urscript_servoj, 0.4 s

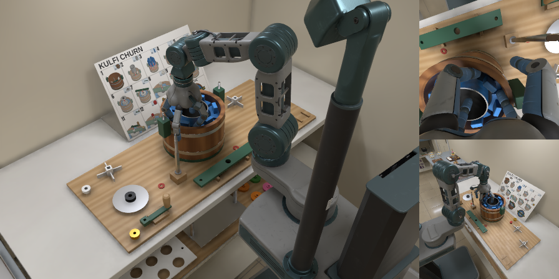R joints -4 -18 -1 118 0 63 -15, 507 123 159, 0 0 -100, 81 59 0, 54, tips 0 -37 158, 70 0 158, 0 37 158, -71 0 157. Torso joints 582. Base. Camera -372 686 1039, 59 -44 -68, -60 -80 0
servoj([-0.0631, -0.3186, -0.0194, 2.0570, 0.0028, 1.1021, -0.2533])
rq_move(169)
set_thumb([0.000, -0.037, 0.158])
set_index([0.070, 0.000, 0.158])
set_middle([0.000, 0.037, 0.158])
set_ring([-0.071, 0.000, 0.157])
set_torso([0.582])
set_base([0.000, 0.000, 0.0000])

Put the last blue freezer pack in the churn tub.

servoj([-0.0686, -0.3182, -0.0165, 2.0435, 0.0033, 1.1126, -0.2485])
rq_move(164)
set_index([0.069, 0.000, 0.158])
set_middle([0.000, 0.040, 0.158])
set_ring([-0.070, 0.000, 0.158])
set_base([0.000, 0.000, 0.0002])
